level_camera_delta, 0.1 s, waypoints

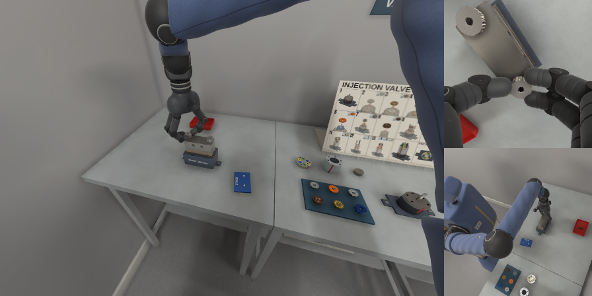R -125 358 491, 0 100 1, -80 0 -60, 13, tips 0 -18 158, 15 16 159, -15 19 159. Base. Head 3 40. Camera 478, 0 65 76, 100 0 0

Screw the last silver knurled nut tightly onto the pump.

R500500499500570500488t500506497i500496499m500491496 B500500500 E501500
